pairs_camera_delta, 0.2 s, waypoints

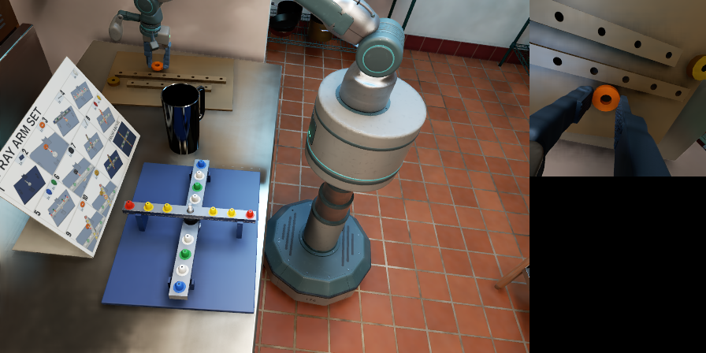R -400 -403 1386, -21 55 81, -98 -11 -18, 39. Base. Camera 1777, 10 -64 -76

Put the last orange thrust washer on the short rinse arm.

position x=+5 y=-14 z=-48 rotation rx=+0.0 ry=-0.3 rz=-0.4 grip=-6 | base forward=+0 left=+0 turn_left=+0.0
